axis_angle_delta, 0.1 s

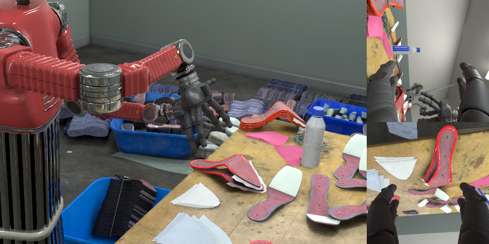R 597 -174 143, 47 -20 -86, 44 90 3, 126, tips 18 -73 147, 18 74 147, -18 74 147, -18 -74 147. L 602 126 115, 85 -36 37, -33 18 93, 126, tips 18 74 147, 18 -74 147, -18 -74 147, -18 74 147. Camera 603 -1710 827, -5 92 -39, 100 8 6

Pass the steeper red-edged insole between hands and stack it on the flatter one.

right position: -0.3 -0.5 0.5; rotation: -0.61 0.67 -0.43 0.3; gripper: 12.6; thumb: 0.0 -0.2 -0.1; index: 0.0 0.0 0.0; middle: 0.0 0.0 0.0; ring: 0.0 0.0 0.0
left position: 0.0 0.0 0.0; gripper: 12.6; thumb: 0.0 0.0 0.0; index: 0.0 0.0 0.0; middle: 0.0 0.1 0.0; ring: 0.0 0.0 0.0
